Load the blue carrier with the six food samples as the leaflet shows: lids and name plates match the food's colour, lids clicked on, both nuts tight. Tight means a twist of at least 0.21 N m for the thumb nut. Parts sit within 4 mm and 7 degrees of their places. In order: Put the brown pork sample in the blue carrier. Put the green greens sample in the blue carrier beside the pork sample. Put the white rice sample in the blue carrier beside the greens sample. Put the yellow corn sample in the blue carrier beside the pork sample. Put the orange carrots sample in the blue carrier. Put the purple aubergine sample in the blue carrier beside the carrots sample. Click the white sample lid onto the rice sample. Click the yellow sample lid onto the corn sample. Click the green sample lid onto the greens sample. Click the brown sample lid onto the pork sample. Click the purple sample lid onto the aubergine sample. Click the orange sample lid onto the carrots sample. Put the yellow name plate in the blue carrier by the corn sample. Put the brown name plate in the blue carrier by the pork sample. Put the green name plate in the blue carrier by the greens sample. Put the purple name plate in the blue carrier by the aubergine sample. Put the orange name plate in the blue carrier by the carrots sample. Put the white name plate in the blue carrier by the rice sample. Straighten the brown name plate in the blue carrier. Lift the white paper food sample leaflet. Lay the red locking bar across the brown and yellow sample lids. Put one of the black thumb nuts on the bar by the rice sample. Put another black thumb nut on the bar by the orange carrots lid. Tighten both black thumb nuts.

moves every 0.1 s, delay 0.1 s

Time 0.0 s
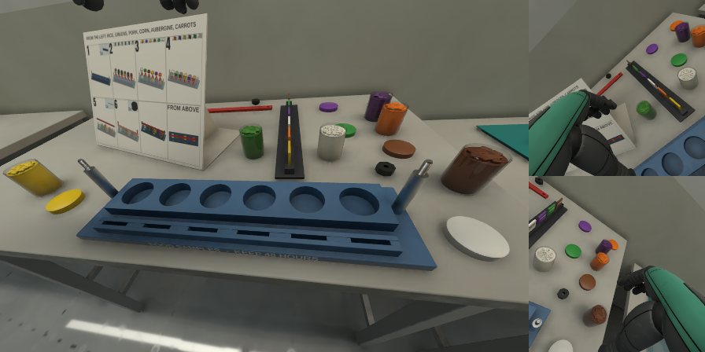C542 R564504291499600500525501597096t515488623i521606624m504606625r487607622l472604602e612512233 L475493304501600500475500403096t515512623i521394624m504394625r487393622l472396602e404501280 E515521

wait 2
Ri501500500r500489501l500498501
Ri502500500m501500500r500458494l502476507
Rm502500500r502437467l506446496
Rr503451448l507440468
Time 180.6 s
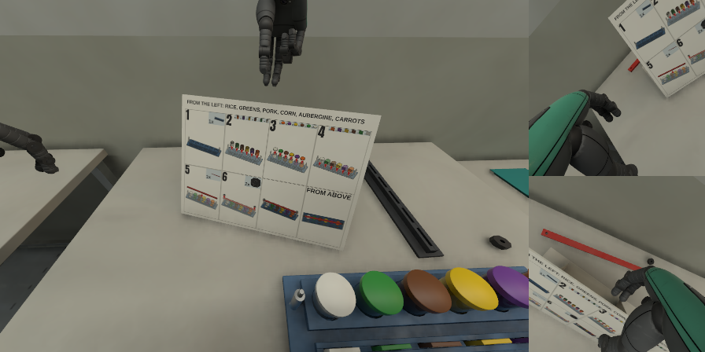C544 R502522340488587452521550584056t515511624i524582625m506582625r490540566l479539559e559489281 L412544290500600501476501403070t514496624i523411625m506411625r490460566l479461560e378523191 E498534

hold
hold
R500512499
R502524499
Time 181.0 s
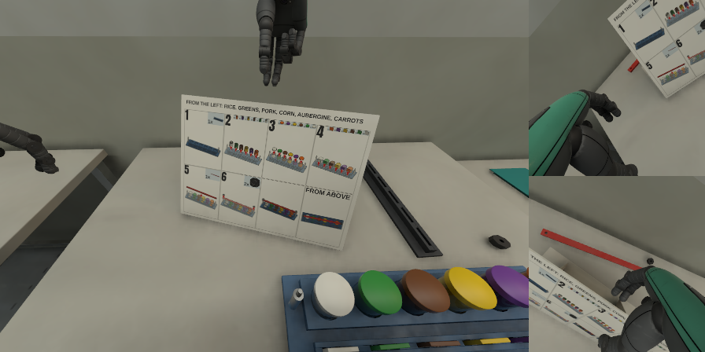C544 R502524340487587452521550584056t515511624i524582625m506582625r490540566l479539559e560489282 L412544290500600501476501403070t514496624i523411625m506411625r490460566l479461560e378523192 E498534

R503532499
R503532500
R501529499e509505502
R500523499t500503500i500497500m500497500
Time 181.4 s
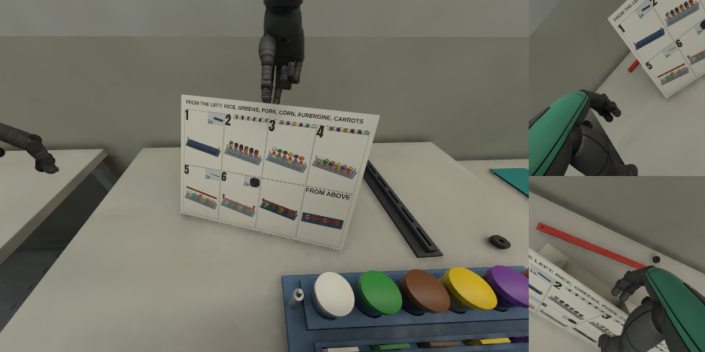C544 R503536340487587451521550584056t515511624i524582625m506582625r490540566l479539559e564492283 L412544290500600501476501403070t514496624i523411625m506411625r490460566l479461560e378523192 E498534

R500515500t500509500i500492500m500492500
R500509500t500512500i500488500m500488500
R500504500t500511500i500488500m500488500
Rt500510500i500488500m500488500
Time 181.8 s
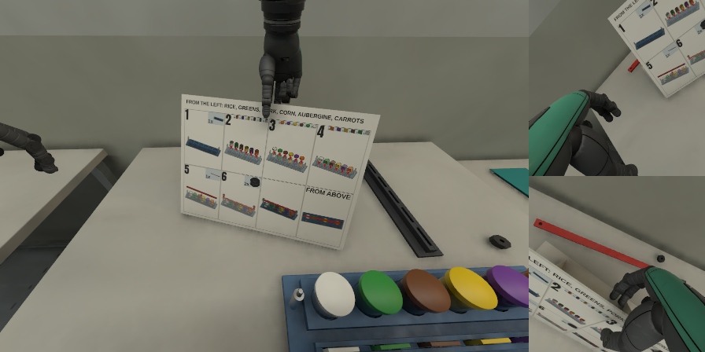C544 R503541339487587452521550584036t515521624i524572626m506572625r490540566l479539559e566493284 L412544290500600501476501403070t514496624i523411625m506411625r490460566l479461560e378523192 E498534

Rt500509500i500494500m500493500
Rt500502500i500494500m500495500
Rt500503500i500494500m500495500
Rt500503500i500494500m500495500
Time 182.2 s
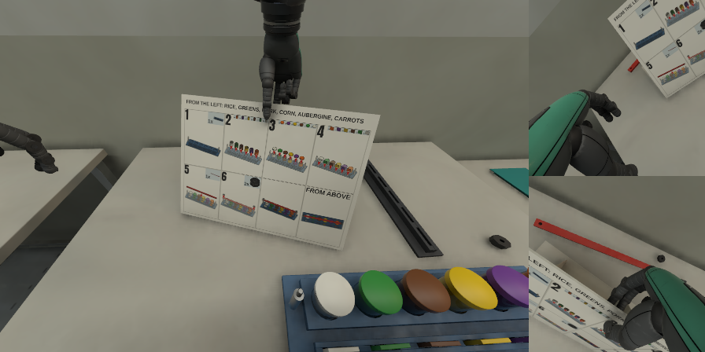C544 R503541339487587452521550584019t515528624i524562626m506562625r490540566l479539559e566493284 L412544290500600501476501403070t514496624i523411625m506411625r490460566l479461560e378523192 E498534

Rt500504500i500494500m500495500
Rt500504500i500494500m500495500
Rt500504500i500494500m500495500
Rt500504500i499495499m500495500
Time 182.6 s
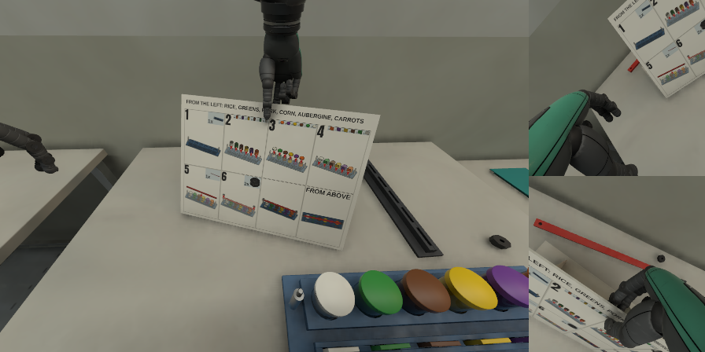C544 R503541339487587452521550584007t515533624i524555626m506556625r490540566l479539559e566493284 L412544290500600501476501403070t514496624i523411625m506411625r490460566l479461560e378522192 E498534

Rt500504500m500496500
Rt500505500
Rt500501500i500499500
Rt502514495i498493497m499493496r500500498l500500499
Rt503528487i496485493m499486491r500500497l500500497
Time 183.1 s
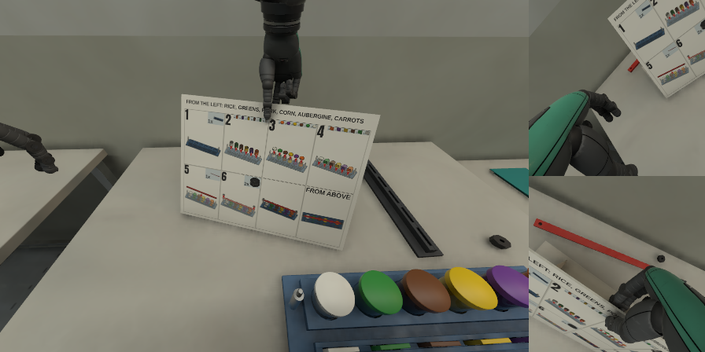C544 R503541339487587452521550584001t515536625i524552626m506552626r490540566l479539559e566493284 L412544290500600501476501403070t514496624i523411625m506411625r490460566l479461560e378523192 E498534

Rt505536480i495481490m498482488r500500497
Rr500500497l501500497
Ri496481491m500482489r500500497
Rt505534481r500500497l501501498
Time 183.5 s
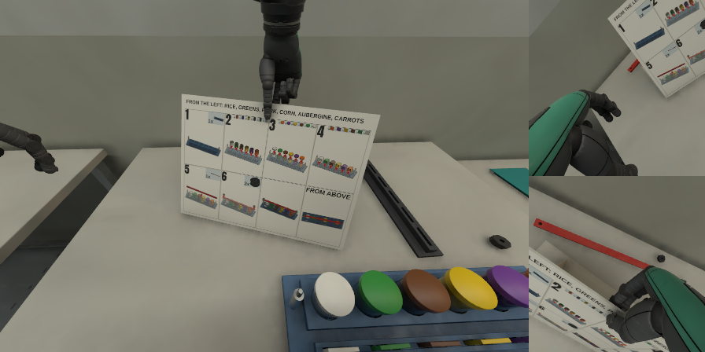C544 R503541339487587452521550584000t515539624i523551625m506551625r490540562l479539555e566493284 L412544290500600501476501403070t514496624i523411625m506411625r490460566l479461560e378523192 E498534

Rr500500497l500500498
hold
R500498497501500500500r500501497l500500498
R498495492503500499500
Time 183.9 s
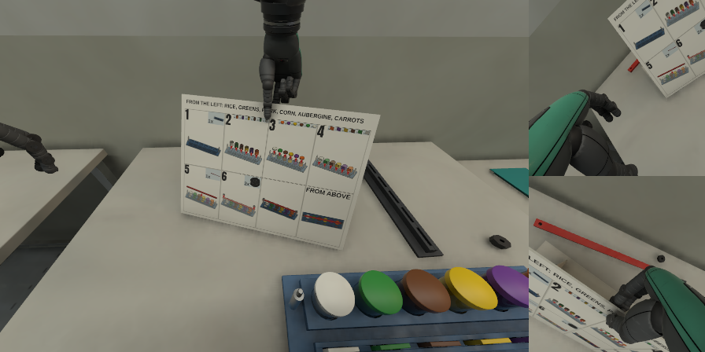C544 R503541339487587452521550584000t515539624i523551625m506551625r491540559l479539553e566493284 L412544290500600501476501403070t514496624i523411625m506411625r490460566l479461560e378522192 E498534

R496491485506500498500
R495488478509500498500t504534481r499501499l500501499
R494486473511500498500e510480481
R493487470512500497500e508479479
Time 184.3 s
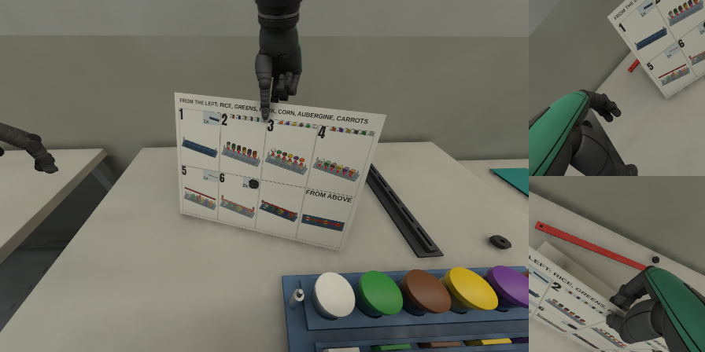C544 R501538333489591461523541589000t515539624i523551625m506551625r490541557l479540552e569489280 L412544290500600501476501403070t514496624i523411625m506411625r490460566l479461560e378523191 E498534

R494489472511500497500i495481490r500501499l500501499e506481480
R494491475509500497500
R496487483506499498500
R498479492502498499500
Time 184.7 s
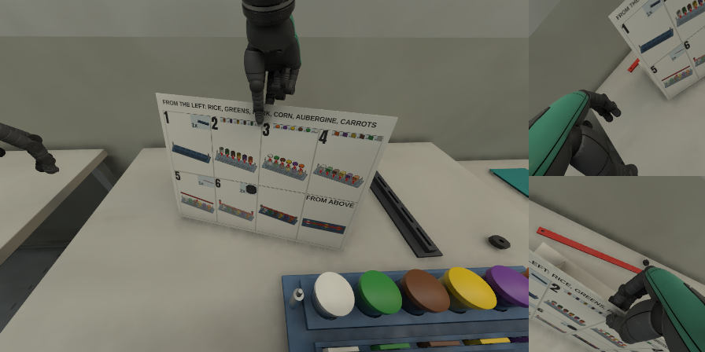C544 R499535323494597475524526594000t515539624i524550625m506551625r490542556l478542551e572482272 L412544290500600501476501403070t514496624i523411625m506411625r490460566l479461560e378523192 E498534

R503476496500494500500
R509481494500488500500
R513488491500483500500
R516493489500481500500e525505493
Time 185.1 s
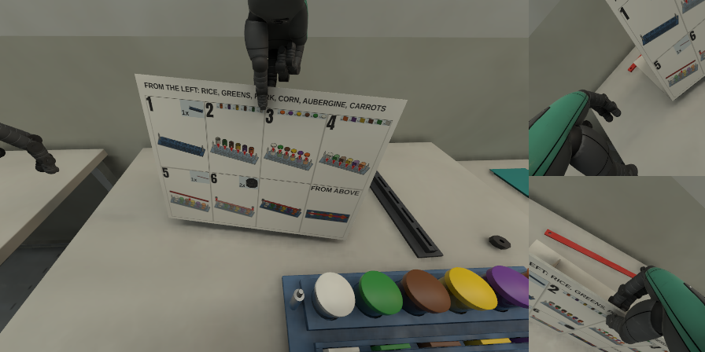C544 R501527319498597476509524597000t515539624i524550625m506551625r490542556l478542551e577481269 L412545290500600501476501403070t514496624i523411625m506411625r490460566l479461560e378523191 E498534

R515498489499483501500
R513501491499485501500
R508502494500489500500
hold
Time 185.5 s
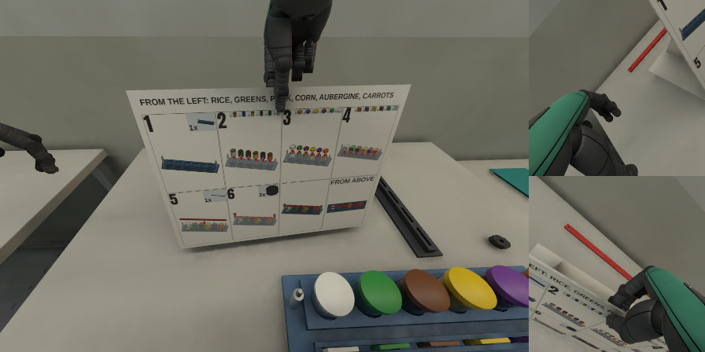C544 R506527316502597475489525596000t515539624i524550625m506551625r490542556l478542551e584483267 L412544290500600501476501403070t514496624i523411625m506411625r490460566l479461560e378523192 E498534

R501500499
hold
hold
hold
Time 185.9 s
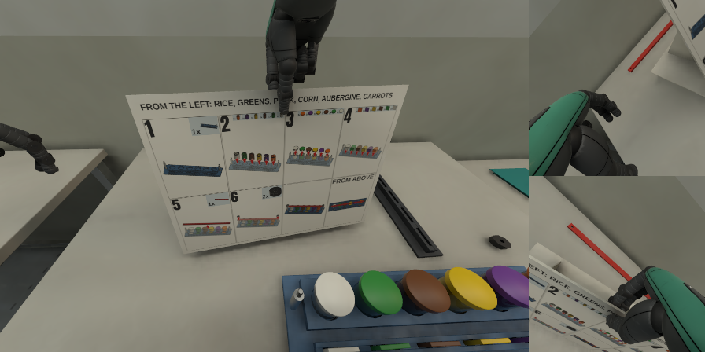C544 R507527315503597476487524596000t515539624i524550625m506551625r490542556l478542551e586484267 L412544290500600501476501403070t514496624i523411625m506411625r490460566l479461560e378523192 E498534

R500507500499500500500
R500515500
R500516500
R500511500
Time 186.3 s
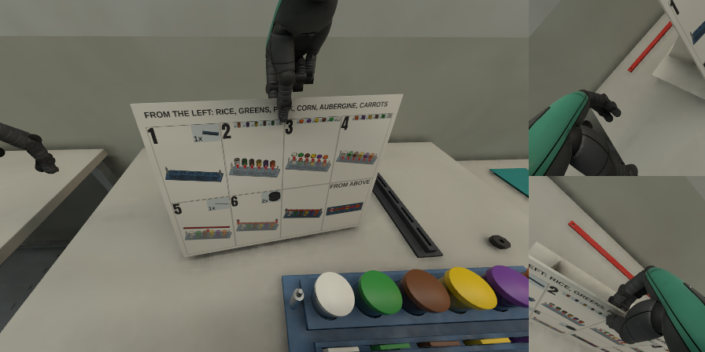C544 R507532315503597475487525596000t515539624i524550625m506551625r490542556l478542551e587485268 L412544290500600501476501403070t514496624i523411625m506411625r490460566l479461560e378523191 E498534

R500507499
R500505500e500499499
R499504507497500500500e495500504
R498504515494500499500e489503511
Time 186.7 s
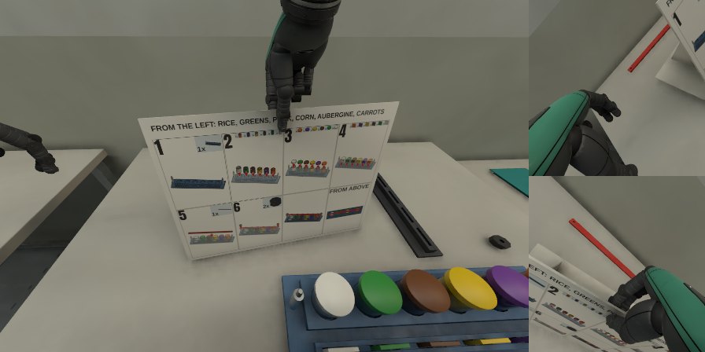C544 R507535316503597475487525596000t515539624i524550625m506551625r490542556l478542551e587486268 L412544290500600501476501403070t514496624i523411625m506411625r490460566l479461560e378523192 E498534

R497507523491500499500e483507517
R496508527489500499500
R496509526489500499500
R496509523491500499500
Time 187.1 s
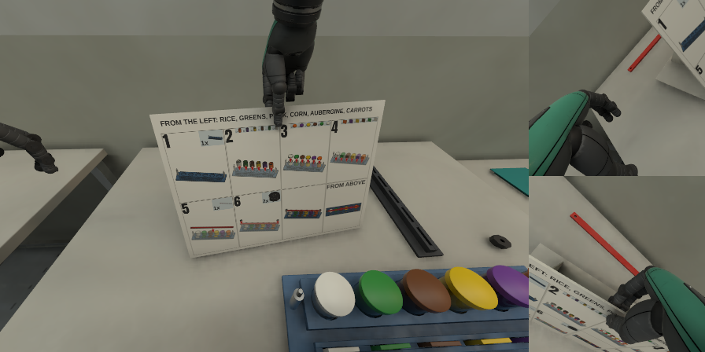C544 R506537325504592462488538592000t515539624i524550625m506551625r490542556l478542551e581488274 L412544290500600501476501403070t514496624i523411625m506411625r490460566l479461560e378522191 E498534

R497508518492500499500
R498507515493500499500
R499505511495500499500
R499504508497500499500
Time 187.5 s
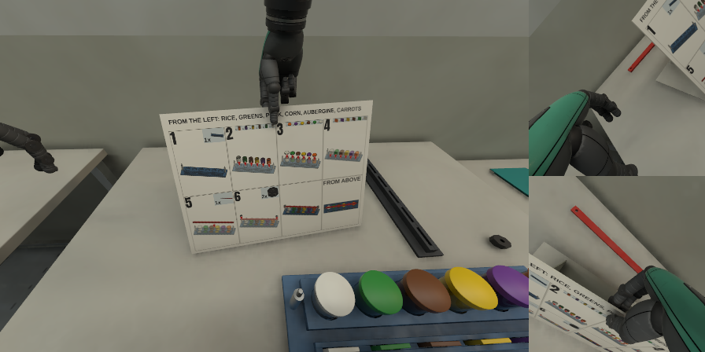C544 R505541332506587452488549587000t515539624i525550625m506550625r490542556l478542551e573493281 L412544290500600501476501403070t514496624i523411625m506411625r490460566l479461560e378523192 E498534

hold
R500500501
hold
hold
Rt503527487i495486493m499487492r500501500
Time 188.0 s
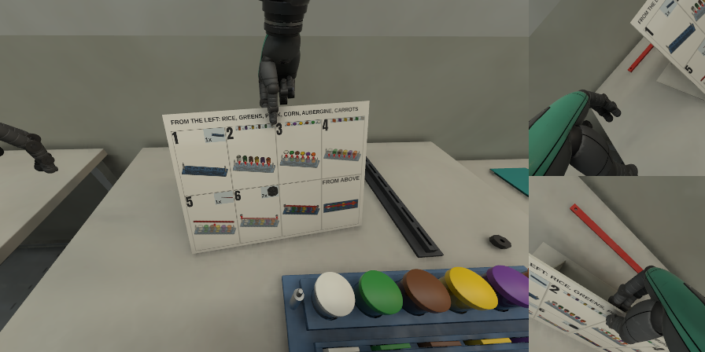C544 R504541334506587450489550586000t515538624i524550625m506551625r490542556l478542551e571494283 L412544290500600501476501403070t514496624i523411625m506411625r490460566l479461560e378522191 E498534

Rt501510497i498495498m500495498
Rt500499500i501500500m500501500r500499500
Rt500499500i501501500m500501500r500499500
R500499499t500499500i500502500m500502500
R500496499t500499499i500502499m500502499 L501500502t501496500i500503500m500503500
R502485500t500495499i500508500m500507499r500500501l500499501 L503501514500499500500t501495500i500502500m500502500
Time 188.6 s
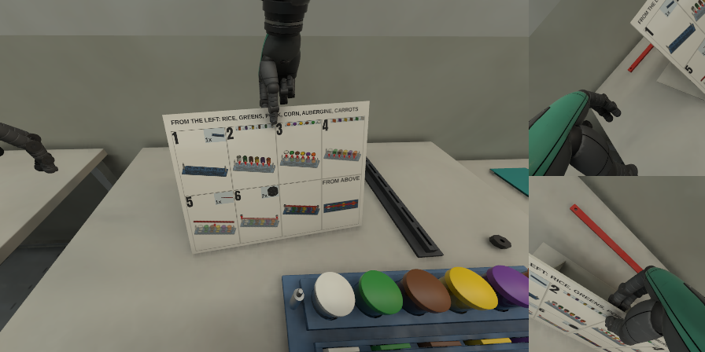C544 R504541334506587450489550586002t515536624i525553625m506553626r490542556l478542551e571494283 L412544290500600501476501403070t515496624i523411625m506411625r490460566l479461560e378522192 E498534

R505472502t500490500i501514500m500514499r500498503e496491495 L506503529500498500500t501487500i500506500m500506500r500500498l500500498
R516464507t500485501i499520499m500520499r500499506l500498505e499489492 L509505544500496500500t500498500i500501500m500501500r500501500l500499500
R528463511502501500500t500483501i500521498m500524498r500499504l501499504 L511506552500496500500t500491500i500506500m500505500r500500499l500500499
R540473516505501501500t500483501i498519499m500519500r500500503l501498504 L513507555501496500500t499503500i501500500m501500500r500500501l500500501
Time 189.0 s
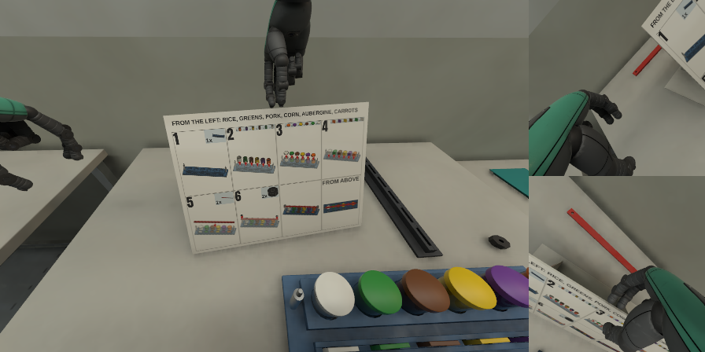C544 R511528336506587452489549587039t515521624i525574624m506576624r490540561l478539555e571490281 L416546307501600500480500402056t515487624i523416625m506416625r490460565l479461559e372526213 E498534

R547484519508501501500t500490500i499509501m500508501r500500502l501500504 L514507556501495500500i500499500m501500500
R551494521510502501500t500496500i499502502m500500502r500500502e532502489 L514507556501495501500t500505500i500498500m500499500
R551498522510502501500i500498501r500500502l500500502e531503488 L514507556501495501500
R550501523510502501500m500498500r500500502l500500501e529506489 L514508555501495501500
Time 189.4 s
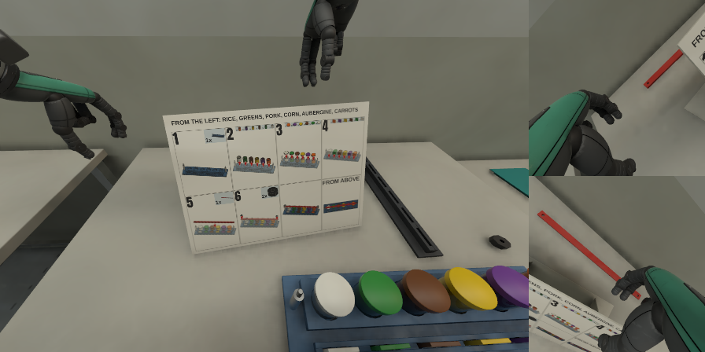C544 R528524344504592462490539592057t515511625i524583626m506584625r490540564l479539559e580491277 L420549327501600500486500401059t515490624i524416625m507416625r490460566l479461560e373537236 E498534

R550504523510502501500r500500502l500500501e528510490 L515511554501496501500e523513551
R549506524511502501500e527512490 L516512553501496501500e525508545
R548507525511502501500e525512491 L518513552501495501500
R547509525511502500500e522513493 L521516550502495501500
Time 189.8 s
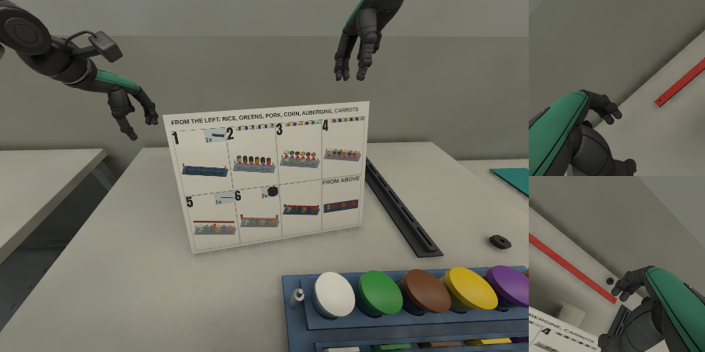C544 R549526354501597475492525597056t515511625i524582625m506582625r490540566l479539560e592494273 L427554349501600499492499400059t515490624i524416625m506416625r490460566l479461560e383544259 E498534

R546513526510502500500e519514494 L524520547502496501500
R542519528510502501500e517517496 L526527542501496500500
R538523529511502501500e515517498 L527532536501495500500
R530532528510502501500e513518499 L526541526501495501500
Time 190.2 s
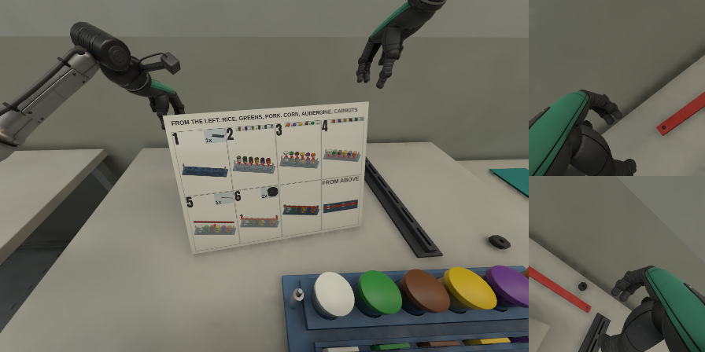C544 R569534368500600491495508600056t515511625i524582625m506582625r490540566l479539560e602502271 L438566369500600499499499400059t515490624i524416625m506416625r490460566l479461560e398547276 E498534

R520539526509502501500e510519502 L523545517502496501500
R509547521506501500500e505518506 L517540509502497500500
R501551516e501517508 L511531504501497500500
R496554512501500500500e499516509 L505517501
